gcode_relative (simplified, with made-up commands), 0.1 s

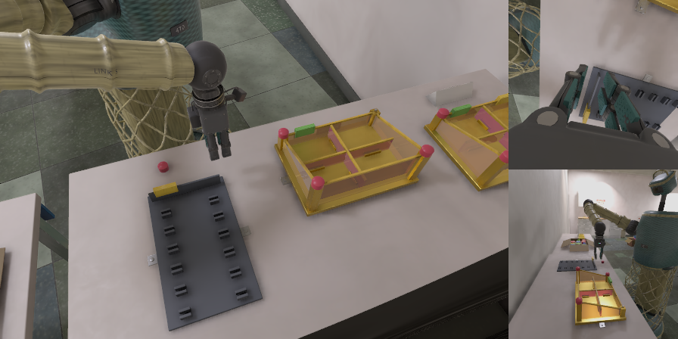R 545 -189 133, 1 1 -100, 87 -49 0, 30. Base. Camera 953 -491 736, -40 42 -82, 74 68 -1

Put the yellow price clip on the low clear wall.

G91 G1 X-8.8 Y-21.7 Z-2.8
